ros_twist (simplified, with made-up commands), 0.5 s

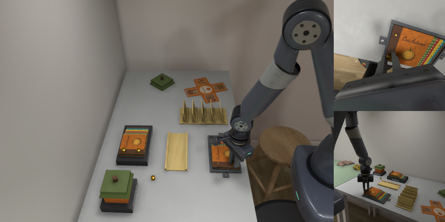R 365 -53 49, 0 0 -100, 60 -80 0, 16. Base. Camera 475 604 869, 15 -74 -66, -99 -16 -5

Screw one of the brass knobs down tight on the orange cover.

twist: {linear: {x: -0.001, y: -0.001, z: -0.001}, angular: {x: 0.00, y: -0.01, z: -2.09}}
gripper: {position: 0.000}
cmd_vel: {linear: {x: 0.000, y: 0.000}, angular: {z: 0.000}}
